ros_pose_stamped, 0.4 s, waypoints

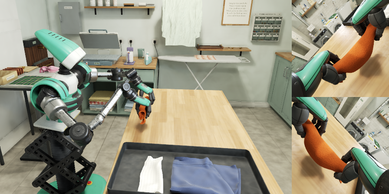R 556 -82 265, 8 4 -100, 94 32 9, 17, tips 15 18 125, 21 50 126, 4 49 127, -13 48 122, -28 49 110. L 550 75 266, 8 -4 -100, -95 31 -9, 24, tips 15 -25 125, 21 -64 125, 4 -64 125, -13 -60 122, -27 -60 109. Base. Camera 715 -1351 879, -11 92 -37, 99 12 0
right_pose: {position: {x: 0.5558, y: -0.0823, z: 0.2652}, orientation: {x: 0.582, y: 0.812, z: 0.039, w: 0.021}}
right_gripper: {position: 0.0166}
right_thumb: {thumb_x: 0.0147, thumb_y: 0.0180, thumb_z: 0.1248}
right_index: {index_x: 0.0213, index_y: 0.0501, index_z: 0.1256}
right_middle: {middle_x: 0.0040, middle_y: 0.0492, middle_z: 0.1269}
right_ring: {ring_x: -0.0131, ring_y: 0.0479, ring_z: 0.1222}
right_little: {little_x: -0.0276, little_y: 0.0487, little_z: 0.1096}
left_pose: {position: {x: 0.5504, y: 0.0755, z: 0.2661}, orientation: {x: -0.587, y: 0.808, z: -0.041, w: 0.022}}
left_gripper: {position: 0.0243}
left_thumb: {thumb_x: 0.0153, thumb_y: -0.0247, thumb_z: 0.1247}
left_index: {index_x: 0.0215, index_y: -0.0641, index_z: 0.1252}
left_middle: {middle_x: 0.0039, middle_y: -0.0639, middle_z: 0.1254}
left_ring: {ring_x: -0.0127, ring_y: -0.0596, ring_z: 0.1223}
left_little: {little_x: -0.0274, little_y: -0.0604, little_z: 0.1093}
base: {forward: 0.0000, left: 0.0000, turn_left: 0.000}

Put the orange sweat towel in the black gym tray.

right_pose: {position: {x: 0.5564, y: -0.0823, z: 0.2649}, orientation: {x: 0.582, y: 0.812, z: 0.039, w: 0.021}}
right_gripper: {position: 0.0021}
right_thumb: {thumb_x: 0.0146, thumb_y: 0.0249, thumb_z: 0.1241}
right_index: {index_x: 0.0212, index_y: 0.0463, index_z: 0.1239}
right_middle: {middle_x: 0.0037, middle_y: 0.0468, middle_z: 0.1249}
right_ring: {ring_x: -0.0130, ring_y: 0.0473, ring_z: 0.1220}
left_pose: {position: {x: 0.5507, y: 0.0761, z: 0.2652}, orientation: {x: -0.588, y: 0.808, z: -0.041, w: 0.022}}
left_gripper: {position: 0.0094}
left_thumb: {thumb_x: 0.0147, thumb_y: -0.0281, thumb_z: 0.1241}
left_index: {index_x: 0.0214, index_y: -0.0627, index_z: 0.1248}
left_middle: {middle_x: 0.0039, middle_y: -0.0636, middle_z: 0.1253}
left_ring: {ring_x: -0.0125, ring_y: -0.0578, ring_z: 0.1218}
left_little: {little_x: -0.0270, little_y: -0.0614, little_z: 0.1093}
base: {forward: -0.0013, left: -0.1179, turn_left: 0.001}
